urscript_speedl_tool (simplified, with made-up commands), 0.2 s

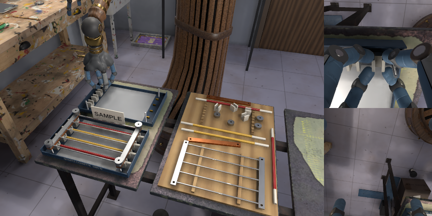R -420 494 1440, 0 100 0, 63 0 -77, 195, tips 0 -110 179, 109 0 179, 0 109 179, -109 0 179. L -283 693 976, 0 100 0, -49 0 87, 26, tips 0 23 177, 22 0 177, 0 -22 177, -23 1 177. Camera 730, 0 65 76, 100 1 0

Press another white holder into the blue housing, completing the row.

right: speedl(in_tool([0.002, 0.000, -0.001, 0.00, 0.00, 0.00]), a=5)
right: rq_move(0)
right: set_thumb([0.000, 0.000, 0.000])
right: set_index([0.000, 0.000, 0.000])
right: set_middle([0.000, 0.000, 0.000])
right: set_ring([0.000, 0.000, 0.000])
left: speedl(in_tool([-0.003, 0.001, 0.000, 0.00, 0.00, 0.00]), a=5)
left: rq_move(250)
left: set_thumb([0.000, 0.074, 0.044])
left: set_index([0.106, -0.002, 0.073])
left: set_middle([0.002, -0.105, 0.073])
left: set_ring([-0.102, 0.005, 0.070])
